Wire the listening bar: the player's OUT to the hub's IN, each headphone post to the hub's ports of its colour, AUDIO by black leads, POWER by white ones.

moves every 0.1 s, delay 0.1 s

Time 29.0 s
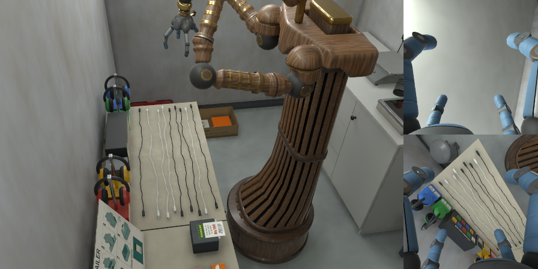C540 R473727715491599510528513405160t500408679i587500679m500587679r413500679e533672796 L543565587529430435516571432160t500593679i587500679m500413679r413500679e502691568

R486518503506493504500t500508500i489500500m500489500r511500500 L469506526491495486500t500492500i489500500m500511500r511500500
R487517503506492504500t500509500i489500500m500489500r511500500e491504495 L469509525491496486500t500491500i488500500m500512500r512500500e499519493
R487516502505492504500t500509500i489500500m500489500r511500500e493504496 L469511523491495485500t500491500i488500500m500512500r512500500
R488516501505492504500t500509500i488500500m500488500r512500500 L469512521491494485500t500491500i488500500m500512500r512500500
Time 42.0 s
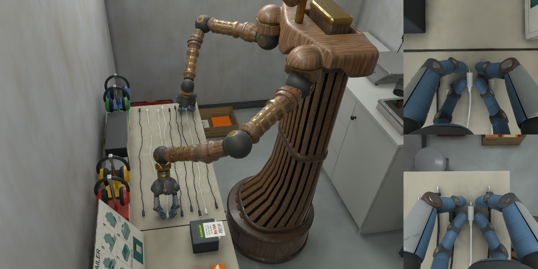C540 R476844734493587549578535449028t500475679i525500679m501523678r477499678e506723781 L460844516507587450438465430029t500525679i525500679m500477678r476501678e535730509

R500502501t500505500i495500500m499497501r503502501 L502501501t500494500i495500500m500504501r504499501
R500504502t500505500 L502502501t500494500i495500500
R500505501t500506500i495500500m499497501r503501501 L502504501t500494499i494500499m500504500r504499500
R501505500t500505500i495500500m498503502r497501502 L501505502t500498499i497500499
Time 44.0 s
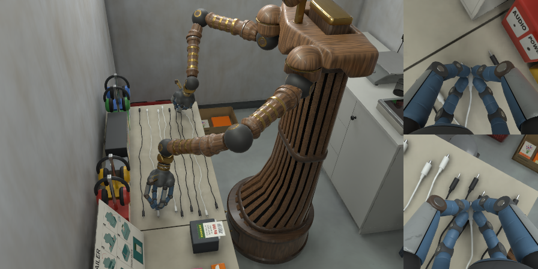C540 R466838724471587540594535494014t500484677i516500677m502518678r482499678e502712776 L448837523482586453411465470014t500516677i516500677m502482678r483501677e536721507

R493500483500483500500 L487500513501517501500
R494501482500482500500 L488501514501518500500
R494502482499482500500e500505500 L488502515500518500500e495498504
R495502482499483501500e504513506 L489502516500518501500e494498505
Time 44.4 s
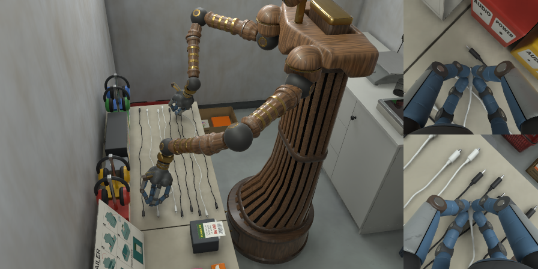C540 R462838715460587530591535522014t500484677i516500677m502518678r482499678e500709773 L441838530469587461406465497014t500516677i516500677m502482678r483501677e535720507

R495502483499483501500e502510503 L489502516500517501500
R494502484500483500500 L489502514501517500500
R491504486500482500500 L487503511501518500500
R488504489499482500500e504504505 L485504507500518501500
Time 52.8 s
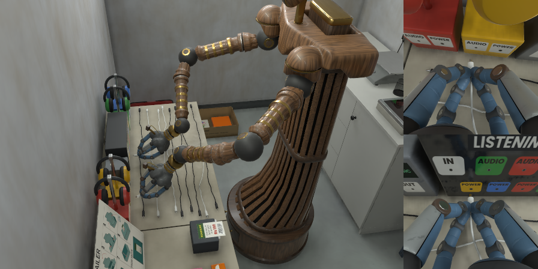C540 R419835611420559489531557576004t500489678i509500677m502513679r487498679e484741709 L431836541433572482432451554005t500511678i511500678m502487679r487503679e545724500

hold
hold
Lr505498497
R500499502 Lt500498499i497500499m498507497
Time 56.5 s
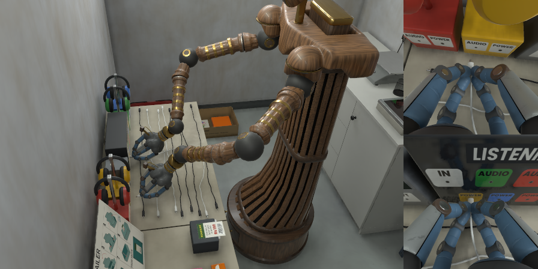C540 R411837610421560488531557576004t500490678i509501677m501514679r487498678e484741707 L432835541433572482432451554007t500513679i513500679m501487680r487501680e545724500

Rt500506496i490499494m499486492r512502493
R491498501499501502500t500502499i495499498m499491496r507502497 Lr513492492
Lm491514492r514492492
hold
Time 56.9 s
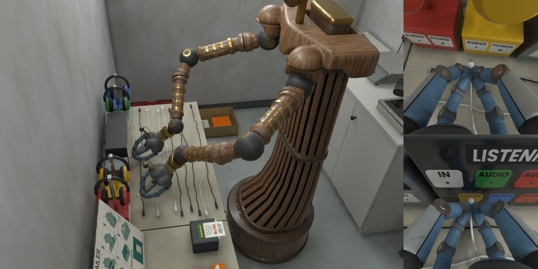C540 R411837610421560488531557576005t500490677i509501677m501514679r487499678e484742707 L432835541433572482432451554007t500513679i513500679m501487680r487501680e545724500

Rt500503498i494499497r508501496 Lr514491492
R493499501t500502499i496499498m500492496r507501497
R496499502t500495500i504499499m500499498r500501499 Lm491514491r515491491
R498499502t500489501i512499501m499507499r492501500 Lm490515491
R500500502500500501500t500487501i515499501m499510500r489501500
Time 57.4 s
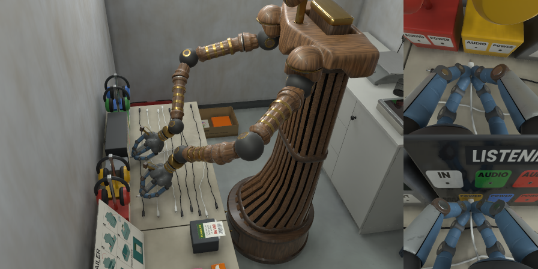C540 R411836610420559488531557576010t500486678i511501677m501516679r485499678e484742707 L431836541433572482432451554006t500513679i513500679m501487679r487501680e545724500

R502500502m499510501r489501501 Lm490515491r515490491
Rm500507501 Lr516490491
R503495501m500502500r497500500
R503492501r500499500 Lr516490490
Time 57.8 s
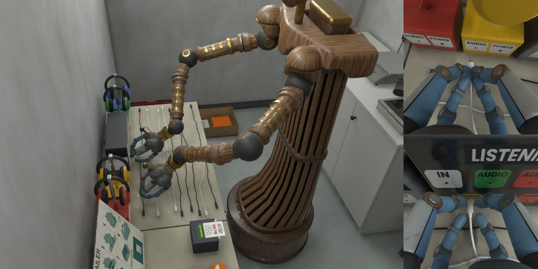C540 R411837610420559488531557576031t500475679i525500679m500526679r474500679e484742707 L431836541433572482432451554006t500513679i513500679m501487679r487501680e545724500

R504487501r501500500 Lm489516490
R506482502
R510475505 L503494510r517489490
R518467510500501499500 L508485527499501501500
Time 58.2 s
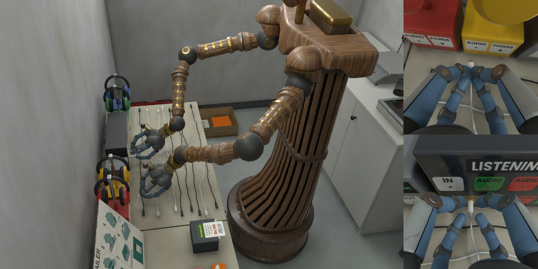C540 R413830611420559488531557576031t500475679i525500679m500526679r475500679e483739709 L432835541433572482432451554006t500513679i513500679m501487679r487501679e545724500

R521467521500502498500 L512478540499502502500m489517490
R518475536500503498500 L514477544499501502500m488517489r517489489
R513484547 L513478543499501502500
R509488551500502498500 L511479543499501502500r518489489
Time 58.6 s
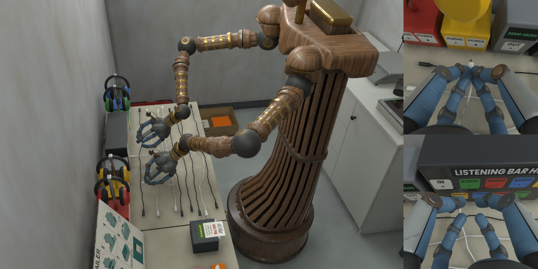C540 R421818622421560490534557575031t500475679i525500679m500526679r475500679e482730720 L437827558431570482434450556006t500513679i513500679m501487679r487501679e542722502

R508491552500502498500 L509481544500501502500
R508492552501502498500 L509482544500501502500m488518489r518488489
R508493551501503498500 L508484545499502502500
R507493551500503498500 L507485546m487518488r518488488
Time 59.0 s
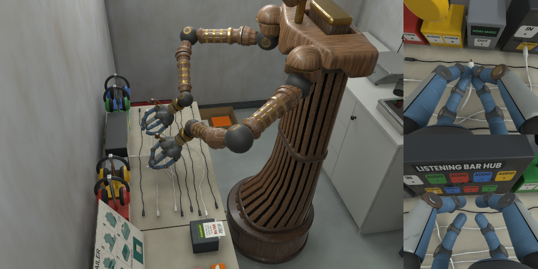C540 R425814644422562492537556574031t500475679i525500679m500526679r475500679e485724740 L441818577429568483437448557006t500513679i513500679m501487679r487501679e536721507

R506494552500502498500 L505488547500501502500
R506494553500502498500 L502491548500501502500r519488488
R506494552501502498500 L499495549499501502500e474515530
R505495551501502498500 L497498548499501502500m487519488r519487488e474515533
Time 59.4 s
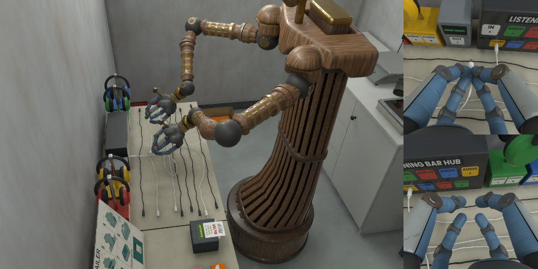C540 R428812667424564495541555573031t500475679i525500679m500526679r475500679e492718759 L442814597427566485439446559006t500513679i513500679m501487679r487501679e526723517

R505495550500502498500 L494501547500502502500
R506495551500502498500 L492504547500502502500m486519488
R506495551500502498500 L491506546499501502500
R505495550500502499500 L489508545499501502500r520487487
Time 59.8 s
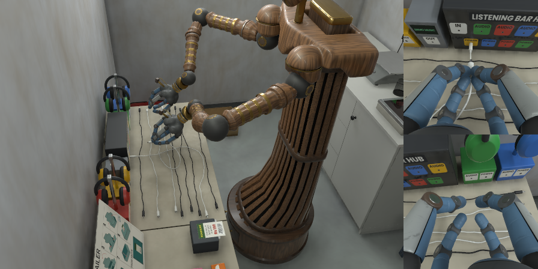C540 R431810689426567497545553572031t500475679i525500679m500526679r475500679e502711777 L439815618425564486442445561006t500513679i513500679m501487679r487501679e515729533

R505495550501503499500 L487510543500502502500m486519487
R506495550501502498500 L485512542500502502500m486520487
R506495549500502498500 L483514540500502502500r520486487
R505495550500502498500 L481516538500502503500r521486487
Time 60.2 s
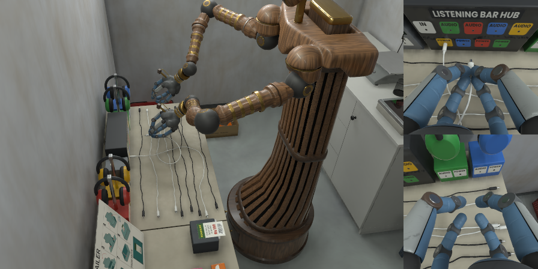C540 R433808712427568499548552571031t500475679i525500679m500526679r475500679e515703791 L433820638423562486445445562006t500513679i513500679m501487679r487501679e507735551

R505496550500502498500 L478518535
R505495550500502498500 L475520531500501502500m485520487
R505496538 L470522524500502502500r521486486
R503497517 L466524514
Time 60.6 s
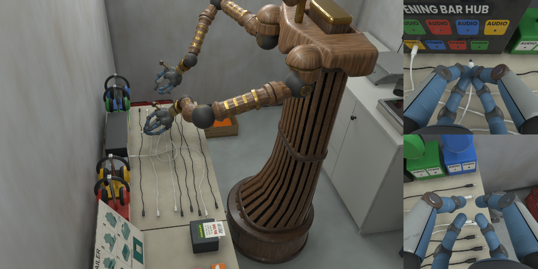C540 R435807734429570501552551569031t500475679i525500679m500526679r475500679e529694801 L422829653421560487447444564006t500513679i513500679m501487679r487501680e503742569

R501498502501501500500 L472519506m485521486
L487508500501501501500
L498500498r522486485
R502499499500500500500
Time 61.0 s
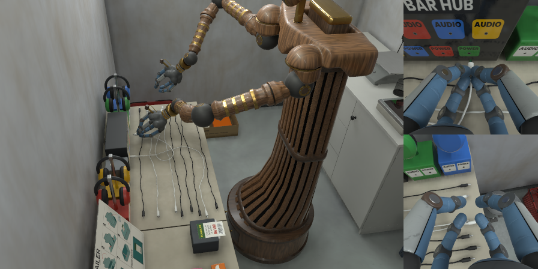C540 R435807736429570502552550569031t500475679i525500679m500526679r475500679e532693802 L412836657420559488448443564006t500513679i513500679m501487679r487501679e503747578

Lm485522486
Lm484522485r522485485
R501499499 L500499499
R501499498 L500499498
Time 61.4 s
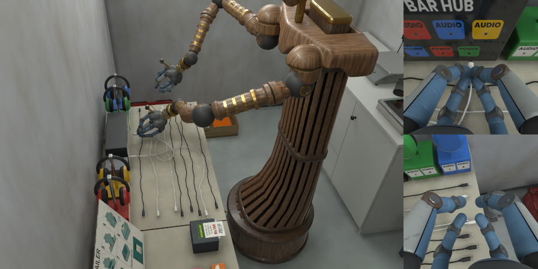C540 R435807736429570502552551569031t500475679i525500679m500526679r475500679e532693802 L413835657420559488449443564006t500513679i513500679m501487679r487501679e503747578

R501498496 L500499497r523485484
Lm484523484
hold
hold
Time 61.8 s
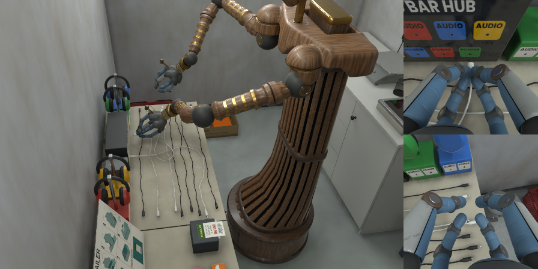C540 R435807735429571502552550569031t500475679i525500679m500526679r475500679e531693802 L412836656420559488449443564006t500513679i513500679m501487679r487501679e503747577

L494501498
L488502496
L490503496r524485483
L495503497m483524483
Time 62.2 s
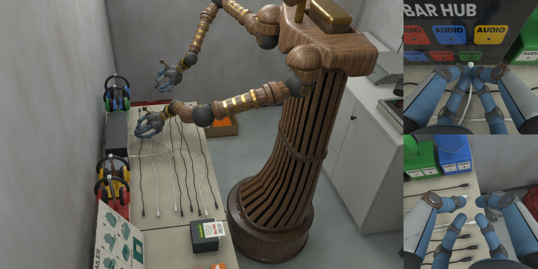C540 R435807735429571502552550569031t500475679i525500679m500526679r475500679e531693802 L409836655420559488448443564006t500513679i513500679m501487679r487501679e503747578

L498502498
Lr524484483
L499498499
L498497499
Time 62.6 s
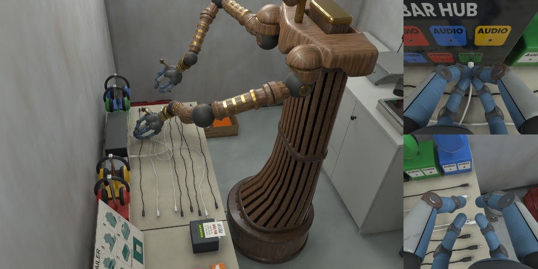C540 R435807735429571502552550569031t500475679i525500679m500526679r475500679e531693802 L408838655420559488449443564006t500513679i513500679m501487679r487501679e503748579

L498497498
L498498498r525484482
Lm483525482
L499499498
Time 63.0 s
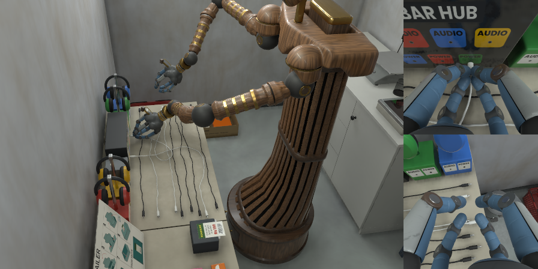C540 R435807735429571502552550569031t500475679i525500679m500526679r475500679e531693802 L407837655420559488448443564006t500513679i513500679m501487679r487501679e503748579

L499499498
hold
hold
L499497498m482525482
L498496498r526484481
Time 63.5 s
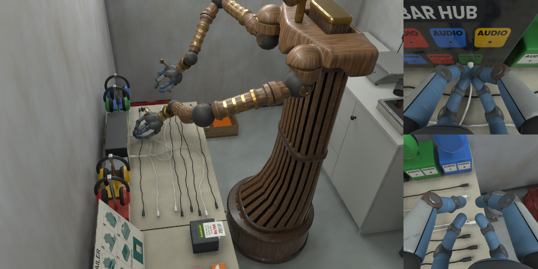C540 R435807735429571502552550569031t500475679i525500679m500526679r475500679e531693802 L407837655420559488448443564006t500513679i513500679m501487679r487501679e503748579

L497496497m482526481
L496498497
L494498497r526483481
L493498497
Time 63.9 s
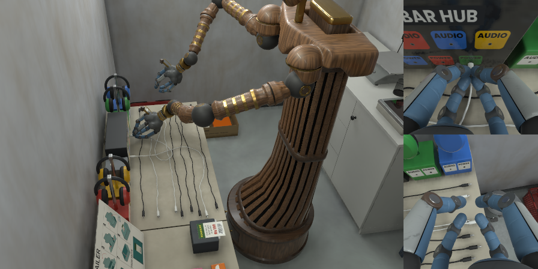C540 R435807735429571502552551569031t500475679i525500679m500526679r475500679e531693802 L407836655420559488448443564006t500513679i513500679m500487679r487501679e503747579

L492498496r527483481
L492498496
L492498496m483527480r527484480
L491498496
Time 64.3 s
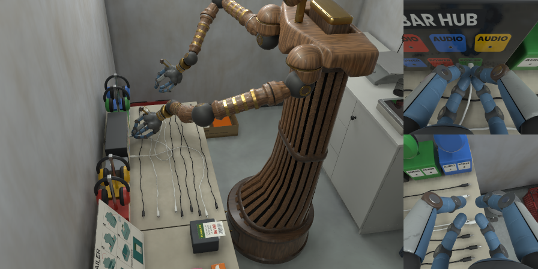C540 R435807735429570502552551569031t500475679i525500679m500526679r475500679e531693802 L405836655420560488448443564007t500513679i513500679m500487679r487500679e503747579

L491498496t500499500m483528480r528484480
hold
Lm483529480
hold
R501499499 Lt500502499i502500499m483527480r526485480
R503499496500501500500 L494498496t500508499i508500499m483520481r519485482
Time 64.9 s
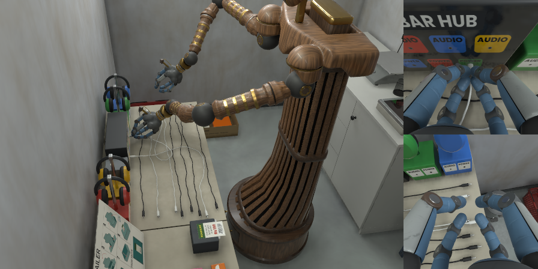C540 R436807735429570502552551569031t500475679i525500679m500526679r475500679e531693802 L405836655421560489448444564007t500512679i513500679m500486679r487499679e503747580

R505498494500502499500 L497498497t500512500i512500500m482514482r513485483
R506498493500502499500 L500499498m483512483r511485484
R506497493500503499500 L503499499m484511485r510486486
R507497493500503499500 L506498500t500502500m486510489r510487489
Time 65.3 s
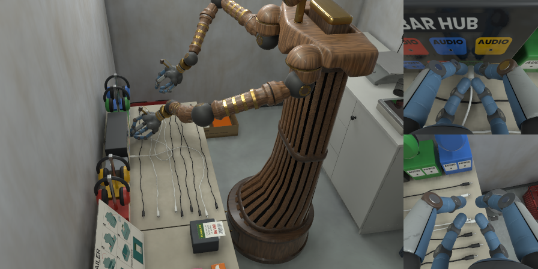C540 R436807734430571503554550567031t500475679i525500679m500526679r475500679e530692801 L404836654420559488448443564020t500523679i522500679m497484674r483498675e503747579

R507496493500503499500 L507497501m487509492r510487492
R508496493 L507494501m488508494r509488494
R507497493500502499500 L508490502m488507496r509488495
R506498493500503499500e493505496 L509484502m489506497r508489496
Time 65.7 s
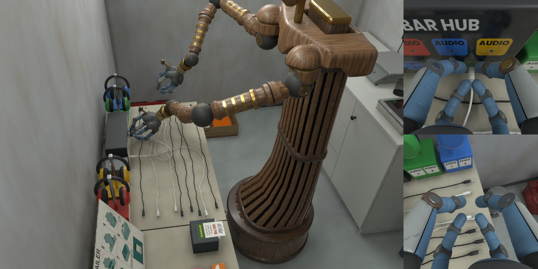C540 R439806731431572506558550565031t500475679i525500679m500526679r475500679e528692800 L404835654420558488449443564023t500525679i525500679m494482673r481497673e503747579

R506498493500503499500 L511478502m489506497r508490496
R506498493500503499500 L519470500m496506498r509491496
R506497493500503499500 L526465495501499499500m504501501r503496500e497479484
R506497492500502499500 L528473481502495498500m509497503r498502502
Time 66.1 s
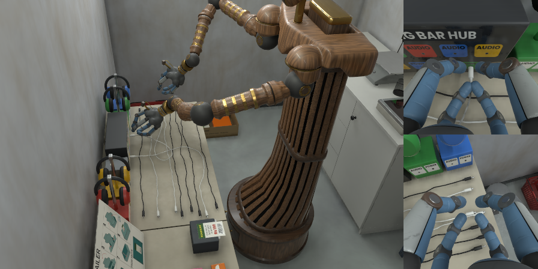C540 R441806729433573508561549563031t500475679i525500679m500526679r475500679e526693798 L408829655420558488449443564025t500525679i525500679m488480674r480490675e502742575

R506497492500502499500 L528482468503490496500m509496503r496503503
R506498493500503499500 L527489460503487495500m507496502r495504502
R505498493500503499500 L526492458503486495500r497508502
R505498493500503499500 L526494458504486495500r498507501
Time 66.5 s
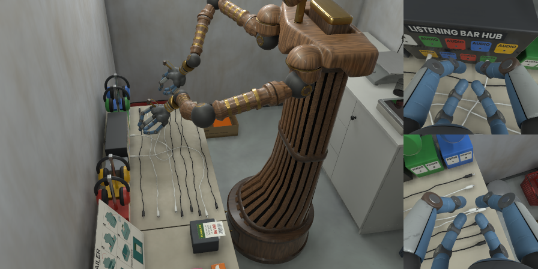C540 R443805726434574511564548560031t500475679i525500679m500526679r475500679e524692796 L420818645423562483441443557029t500525679i525500679m497477678r478492678e504737562

R506498494 L526495457504486495500
R506497493500502499500 L525496456504486494500
R506497493500503499500 L525497456504485494500
R506498493500503499500 L525498455503485495500
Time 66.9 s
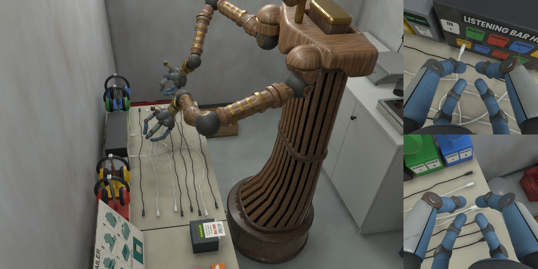C540 R445804723436575513567547558031t500475679i525500679m500526679r475500679e521693794 L430816626433569473427445540031t500525679i525500679m500475679r475500679e509737548

R506498493500503499500 L524498455503486495500
R506497493500503499500 L524498455504486494500
R506498493500503499500 L525498455504486494500e518502472
R506498493 L524498455503486495500e518500473
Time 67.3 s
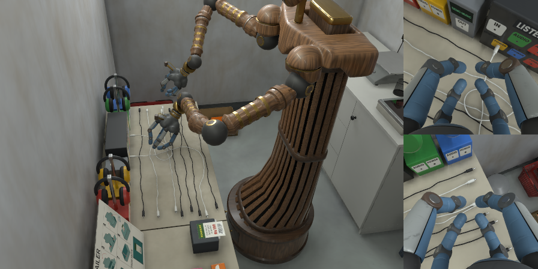C540 R447804721437576515570546554031t500475679i525500679m500526679r475500679e519693792 L440815607445575464417449521031t500525679i525500679m500475679r475500679e516739535

R506498493500502499500 L524498454503486495500
R506497493500503499500 L524499455504485494500
R506497493500503499500 L524499455504485494500
R506498493500503499500 L524499455504486495500
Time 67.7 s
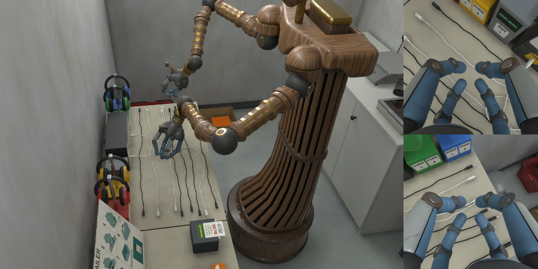C540 R449803718439577517573545552031t500475679i525500679m500526679r475500679e516693790 L451815587459581459411455501031t500525679i525500679m500475679r475500679e525739522

R506498493500503499500 L523499455504487495500
R506498493500502499500 L523500455504486494500
R505498494500502499500 L522499458503487495500
R504498496 L514499474501492497500
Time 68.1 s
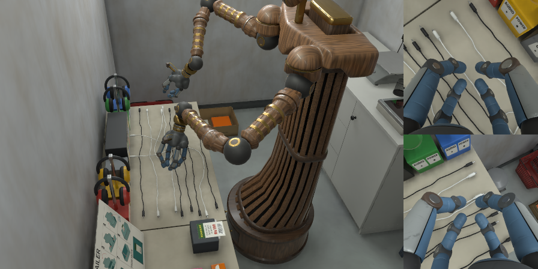C540 R452802715441579520576544548031t500475679i525500679m500526679r475500679e514694788 L462815565476587457410464476031t500525679i525500679m500475679r475500679e537741510

R502499499
hold
L501499502
L501499500500500500500
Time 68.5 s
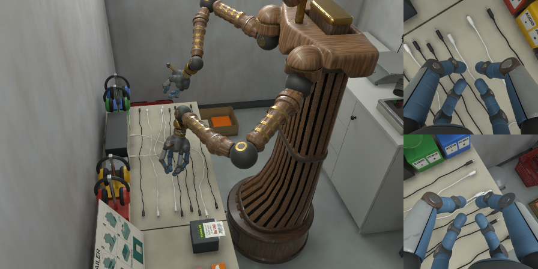C540 R452802714442579521576544547031t500475679i525500679m500526679r475500679e513694787 L466815558481588457411466470031t500525679i525500679m500475679r475500679e542741506

hold
hold
R502499500
R502499501
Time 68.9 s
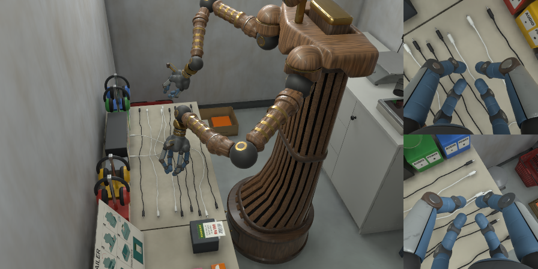C540 R452802714442579521576544547031t500475679i525500679m500526679r475500679e513694787 L465815558482588457411467470031t500525679i525500679m500475679r475500679e542741506

hold
hold
hold
R491506503499507500500 L502504492500496500500
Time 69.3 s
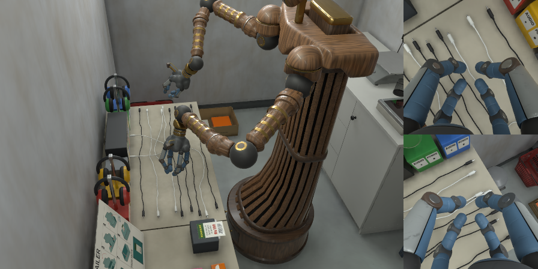C540 R452802714442579521576544547031t500475679i525500679m500526679r475500679e513694787 L465815558482588457411467470031t500525679i525500679m500475679r475500679e542741506

R482514506499515499500 L503509485500493500500
R478518506499517498500 L503511481499492500500
R478517506498517498500 L503510481499492500500
R479516507498517499500 L503510482499492500500
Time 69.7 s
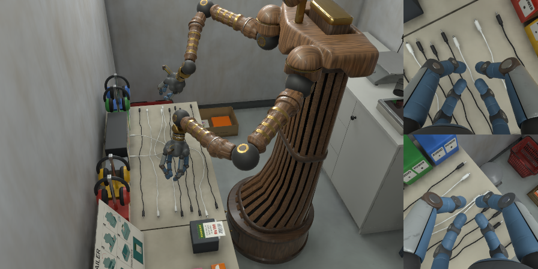C540 R445809717449580530585543530031t500475679i525500679m500526679r475500679e509700784 L466819552486588455414467461031t500525679i525500679m500475679r475500679e543743505

R480516508499517499500 L504510482499492500500
R479516508499517499500 L504510483500492500500
R479516508498516499500 L503510482500492500500
R479517507498516499500 L503510482499492501500
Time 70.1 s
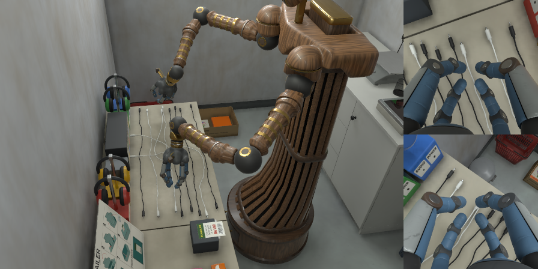C540 R437815721459582539591542508031t500475679i525500679m500526679r475500679e503709778 L467823545492588453419467452031t500525679i525500679m500475679r475500679e546746504

R479517507498517499500 L503511483499491501500
R480517507499517499500 L503511483499491500500
R480517508499516499500 L503511483499492500500
R480517508498516499500 L503512484499492500500
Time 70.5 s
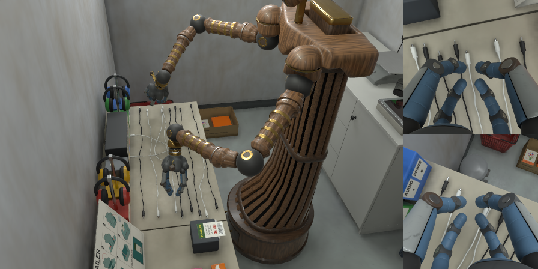C540 R426824725473584547590539481031t500475679i525500679m500526679r475500679e499719771 L468829536498587451427466441031t500525679i525500679m500475679r475500679e548749504

R480517507498516499500 L503513485499492500500e499505503
R481518507498516499500 L503513485499492500500
R482520507499515499500 L503514486500493500500
R483521506499510500500 L503516488500496500500
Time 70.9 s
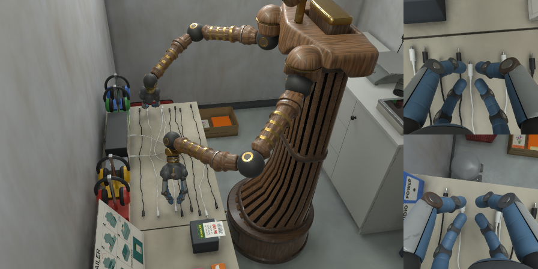C540 R418833728488586549583536458031t500475679i525500679m500526679r475500679e495728763 L469835529505587450434465433031t500525679i525500679m500475679r475500679e549752504

R486522505500504500500e494517479 L502516490499498500500
R493520504500501501500e496513485 L502516494
R498517501 L501515499500500501500
R501510501 L501508501
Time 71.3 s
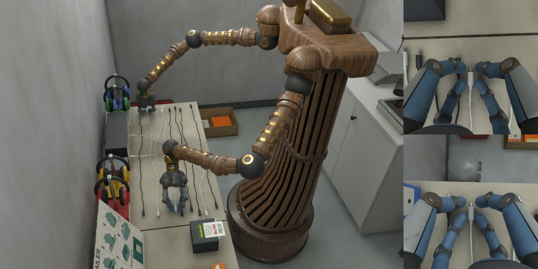C540 R413842730492587549580535451031t500475679i525500679m500526679r475500679e492736755 L470842525507586450436465431031t500525679i525500679m500475679r475500679e551755505

hold
Rr498501501
hold
Rt500503500i497500500m499500501r500501501 L501501500t500497500i496500500m500501501r501499501
Rt500505500i495500500m499498501r503501501 L501502499t500495500i494500500m500507501r504499501
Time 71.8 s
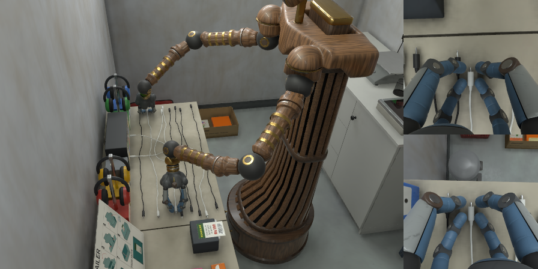C540 R413844730491587549580535452028t500475679i525500679m501523678r477499678e492737755 L470844525506587450437465431030t500525679i525500679m500476678r476501678e551756506

R501502501t500505500i495500500m499498501 L501503499t500495500m499503501
R501503501t500505500i494500500m499497501r503501501 L500504500t500495500i494500500m499504501r504499501
R502503500t500505500i494500500m499498501r503501501 L500504501i498500499m499499500r499499500
R502503500t500501499i498500498m499501500r500502500 L501504500t500497498i494500497m498504499r503498499
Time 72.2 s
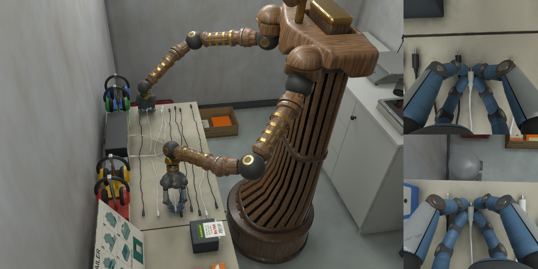C540 R413844730491587549580535452019t500480679i520500679m501519677r482498678e492737755 L469844525506587450437465431018t500520679i519500680m502482678r482502678e551757506

R501503500t500502498i497500497m498500499r501502499 L501504500t500497498i494500497m497504499r503498499
hold
R501500500t500501499 L501501500
R502495500 L501496500
